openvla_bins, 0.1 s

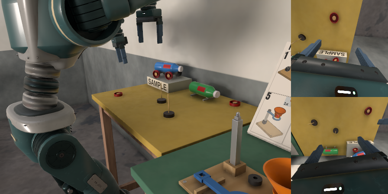R 19 -239 994, 6 95 31, -64 -20 74, 110. L -117 -187 1210, 21 94 26, -29 -20 94, 110. Base. Camera 353, -6 -95 -31

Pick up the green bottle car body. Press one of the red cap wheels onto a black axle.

128 128 128 128 128 128 255 130 126 127 135 131 131 255 128 128 128
